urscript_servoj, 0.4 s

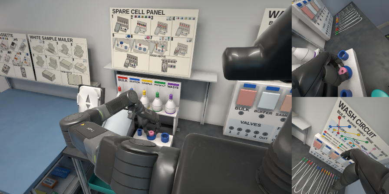R joints 110 45 -58 98 -100 110 -132, 450 -227 1345, -1 0 -100, 100 0 -1, 96, tips 15 -12 123, 21 106 124, 4 106 125, -13 107 122, -28 104 102. L joints 54 60 -62 77 108 -64 -68, 477 345 902, 0 0 -100, -33 94 0, 21, tips 29 -30 124, 24 -69 126, 3 -62 125, -10 -41 56, -22 -40 52. Torso joints 364. Base. Camera -209 125 1567, 80 28 -53, 32 -95 -2
servoj([1.9115, 0.7805, -1.0133, 1.7078, -1.7507, 1.9271, -2.3060]) # right
rq_move(0) # right
set_thumb([0.015, -0.012, 0.123]) # right
set_index([0.021, 0.106, 0.124]) # right
set_middle([0.004, 0.106, 0.125]) # right
set_ring([-0.013, 0.107, 0.122]) # right
set_little([-0.028, 0.104, 0.102]) # right
servoj([0.9349, 1.0537, -1.0747, 1.3477, 1.8906, -1.1186, -1.1813]) # left
rq_move(199) # left
set_thumb([0.029, -0.030, 0.124]) # left
set_index([0.024, -0.069, 0.126]) # left
set_middle([0.003, -0.062, 0.125]) # left
set_ring([-0.010, -0.041, 0.056]) # left
set_little([-0.022, -0.040, 0.052]) # left
set_torso([0.364])
set_base([0.000, 0.000, 0.0000])

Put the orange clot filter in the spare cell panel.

servoj([1.9108, 0.7777, -1.0150, 1.7047, -1.7527, 1.9260, -2.3069]) # right
servoj([0.9218, 1.2182, -1.0317, 1.5337, 1.9407, -1.1638, -1.1012]) # left
rq_move(132) # left
set_thumb([0.018, -0.016, 0.124]) # left
set_index([0.024, -0.078, 0.125]) # left
set_middle([0.005, -0.077, 0.125]) # left
set_ring([-0.010, -0.040, 0.062]) # left
set_little([-0.021, -0.039, 0.057]) # left
set_base([0.000, 0.000, 0.0001])
